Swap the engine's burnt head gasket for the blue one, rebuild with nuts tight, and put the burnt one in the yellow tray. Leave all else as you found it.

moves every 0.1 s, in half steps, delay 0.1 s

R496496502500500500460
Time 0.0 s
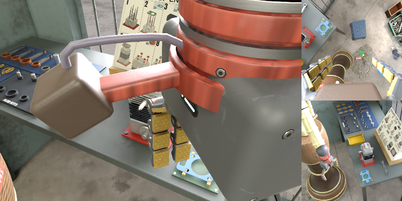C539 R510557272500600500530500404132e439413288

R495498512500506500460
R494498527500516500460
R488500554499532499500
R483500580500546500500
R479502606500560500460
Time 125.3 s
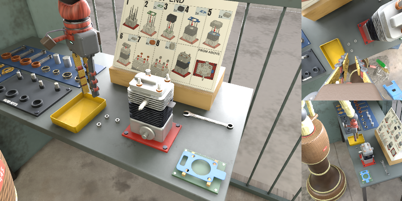C539 R457596386500600500556500417024e430433353

R504406498500616500500
R514416499499616501500
R531432502499614501500
R548448501500614500500
R568468500500616500500
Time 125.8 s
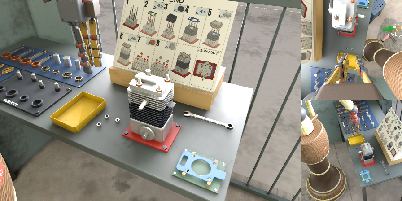C539 R461575386500600500462500407024e423419343

R579482500500616500500
R591492502500614500500
R593496502500614500500
R595496500501614499500
R591496499501610499500
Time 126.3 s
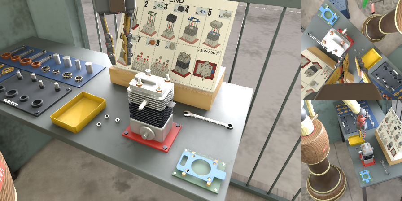C539 R485573387499600500400499491024e434423342

R575498498500594497500
R559502500500574497500
R535512500500546497500
R517518499501524499500
R503514497
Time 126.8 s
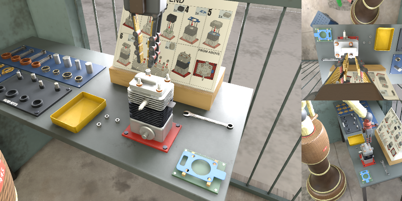C539 R499575388500600500411500545024e441427343

hold
hold
hold
hold
hold
hold
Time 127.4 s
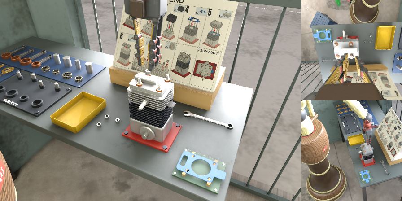C539 R499576388500600500411500546024e442429344

R500506497500500500496
R500516497
R500524497
R500520497
R500512497
hold
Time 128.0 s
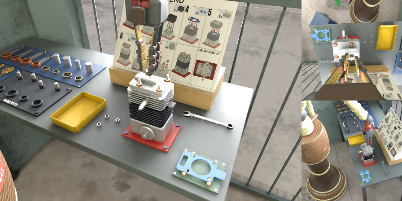C539 R499581388500600500411500546020e444431345

hold
R497496497
hold
hold
R500496497500500500488
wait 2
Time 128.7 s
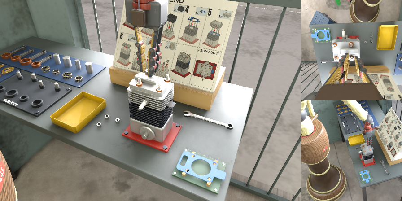C539 R499581388500600500411500546020e445432345

R497496497
hold
hold
hold
hold
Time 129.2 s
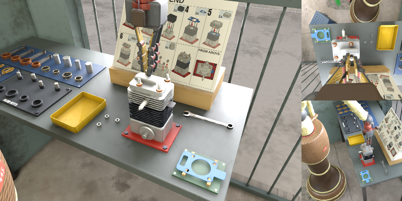C539 R499581388500600500411500546012e445432345

hold
hold
R500496497500474500500
R500496497499426499500
R500496497499388499500
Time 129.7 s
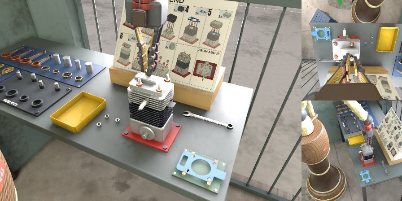C539 R499581388500600500407500536011e445432345

R500496497500374500500
R500496497500372500500
R500496497500372500500
R500496497500372500500
R500496497500372500500
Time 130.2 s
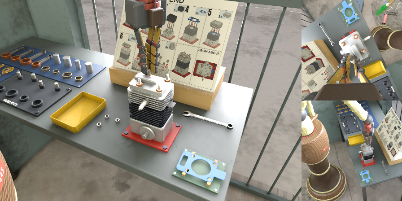C539 R499581388500600500424500435011e445432346

R500496497500370500500
R500496497500370500500
R499496499500372500500
R499496499500372500500
R499496499500372500500
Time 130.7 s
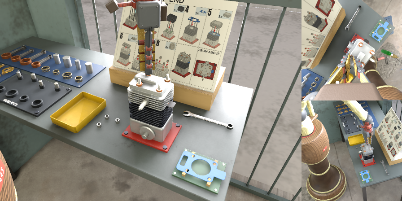C539 R499581388500600500525500403011e445432345

R499496499500370500500
R497496497500372500500
R497496497500372500500
R497496497500372500500
R497496497500370500500
